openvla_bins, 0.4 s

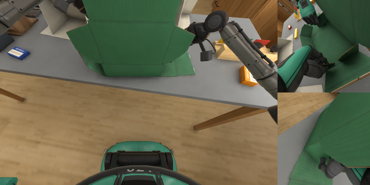R 107 -143 478, -4 30 95, -99 -13 0, 0, tips 20 37 106, 19 50 107, 6 45 62, -10 43 56, -22 42 51. L -141 -210 466, -17 47 87, -98 -9 -15, 0, tips 16 -38 124, 23 -51 125, 4 -51 125, -12 -50 122, -28 -49 110. Base. Head 0 47. Camera 393, 0 -46 -89

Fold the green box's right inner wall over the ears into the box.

128 128 128 128 128 128 0 127 128 128 128 128 128 128 128 128 128 128 128 128 128 128 128 141 130 115 127 125 0 128 128 128 128 128 128 128 128 128 128 128 128 128 128 128 128 128 128 128 128
